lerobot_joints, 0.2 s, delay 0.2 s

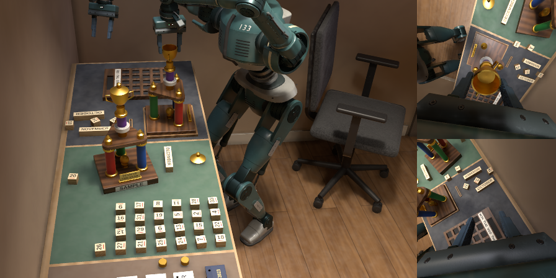R joints 97 81 -78 98 -76 83 -21, 467 -403 276, 36 30 -88, 64 -77 0, 54. L joints 140 0 -113 85 -37 79 135, 377 -61 331, 0 -1 -100, 92 -40 0, 58. Torso joints 331. Base. Camera 1368 1315 1202, -52 -60 -60, -77 63 4
{"right_j1.pos": 97.2, "right_j2.pos": 80.9, "right_j3.pos": -77.5, "right_j4.pos": 97.6, "right_j5.pos": -75.6, "right_j6.pos": 83.2, "right_j7.pos": -21.3, "right_grip.pos": 50, "left_j1.pos": 139.6, "left_j2.pos": 0.3, "left_j3.pos": -113.4, "left_j4.pos": 84.7, "left_j5.pos": -37.0, "left_j6.pos": 79.2, "left_j7.pos": 134.6, "left_grip.pos": 53, "t1.pos": 331.2, "forward.pos": 0.0, "left.pos": 0.0, "turn_left.pos": 0.0}

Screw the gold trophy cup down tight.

{"right_j1.pos": 97.2, "right_j2.pos": 80.9, "right_j3.pos": -77.5, "right_j4.pos": 97.6, "right_j5.pos": -75.6, "right_j6.pos": 83.2, "right_j7.pos": -21.3, "right_grip.pos": 50, "left_j1.pos": 139.0, "left_j2.pos": 0.6, "left_j3.pos": -112.6, "left_j4.pos": 84.7, "left_j5.pos": -37.8, "left_j6.pos": 79.7, "left_j7.pos": 131.6, "left_grip.pos": 50, "t1.pos": 331.2, "forward.pos": 0.1, "left.pos": 0.2, "turn_left.pos": 0.0}
